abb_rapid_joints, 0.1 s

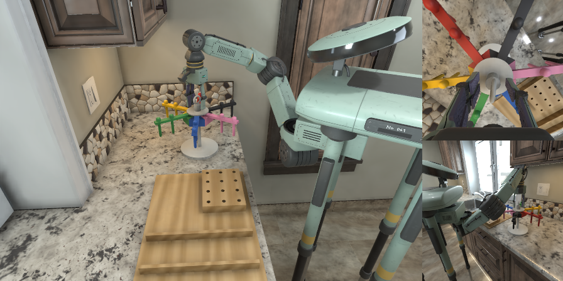R joints 49 124 -64 90 127 -111 151, 643 60 227, 1 0 -100, -100 8 -1, 53. Torso joints 602. Base. Camera 27 841 654, 49 -70 -52, -83 -56 -2
MoveAbsJ [49.2,124.3,-63.6,90.4,127.0,-111.2,151.3], vmax, fine, tool0;
g_MoveTo 52.6;
Set_torso [602.1];
Set_base [0.0,0.0,0.0];

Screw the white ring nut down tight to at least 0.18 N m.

MoveAbsJ [51.1,124.0,-61.0,92.7,125.0,-109.3,151.8], vmax, fine, tool0;
